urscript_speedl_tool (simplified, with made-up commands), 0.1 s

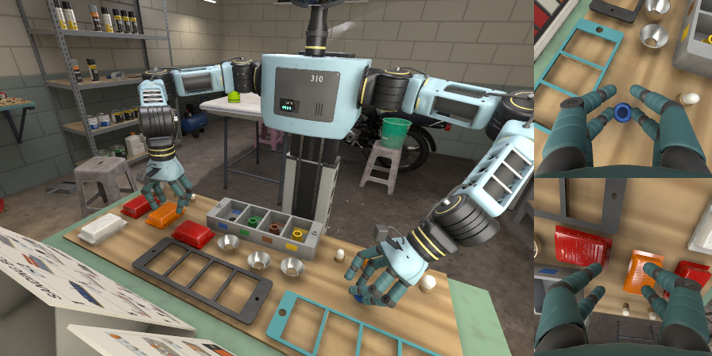R -241 378 557, 0 100 0, -98 0 22, 53, tips 19 -35 131, 19 34 131, -19 34 131, -19 -34 131. L 201 416 342, -61 79 3, 5 0 100, 16, tips 19 16 131, 19 -16 131, -19 -19 132, -19 18 131. Base. Camera 464, 2 47 89, 100 -4 0

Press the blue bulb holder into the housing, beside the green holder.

right: speedl(in_tool([0.000, 0.000, 0.000, 0.00, 0.00, 0.00]), a=5)
right: rq_move(134)
right: set_thumb([0.000, 0.000, 0.000])
right: set_index([0.000, 0.000, 0.000])
right: set_middle([0.000, 0.000, 0.000])
right: set_ring([0.000, 0.000, 0.000])
left: speedl(in_tool([0.000, 0.000, 0.000, 0.00, 0.00, 0.00]), a=5)
left: rq_move(216)
left: set_thumb([0.000, 0.000, 0.000])
left: set_index([0.000, 0.000, 0.000])
left: set_middle([0.000, 0.000, 0.000])
left: set_ring([0.000, 0.000, 0.000])
set_base([0.000, 0.000, 0.00])
